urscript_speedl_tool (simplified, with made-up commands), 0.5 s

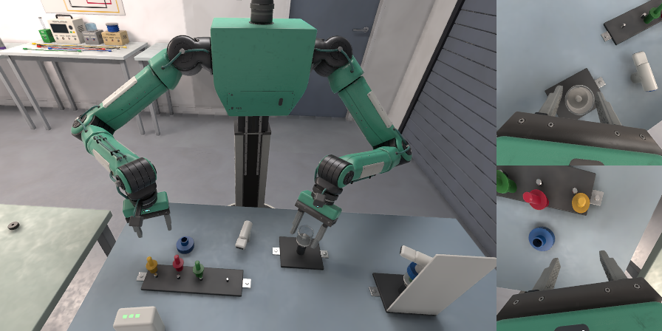R -264 604 454, 0 100 -1, -95 -1 -33, 72. L 173 589 425, -32 88 -36, -75 0 67, 59. Camera 676, 1 62 79, 100 -2 0

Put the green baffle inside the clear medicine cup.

right: speedl(in_tool([0.023, -0.017, -0.016, 0.01, 0.08, 0.00]), a=5)
right: rq_move(88)
left: speedl(in_tool([0.018, 0.000, -0.032, 0.00, 0.00, 0.00]), a=5)
left: rq_move(117)
